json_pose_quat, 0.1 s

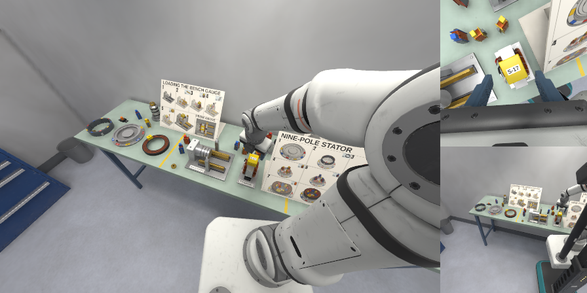R 400 40 191, 21 -16 -97, -59 -81 1, 68. Base. Head 4 49. Camera 1 156 684, 65 5 -76, 8 -100 0
{"arm": {"position": [0.400, 0.040, 0.191], "rotation": [0.044, 0.943, -0.307, 0.124], "gripper": 0.068}, "base": [0.000, 0.000, 0.000], "head": [0.078, 0.861]}

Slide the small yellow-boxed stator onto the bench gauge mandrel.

{"arm": {"position": [0.396, 0.035, 0.191], "rotation": [0.023, 0.975, -0.175, 0.133]}, "head": [0.075, 0.861]}
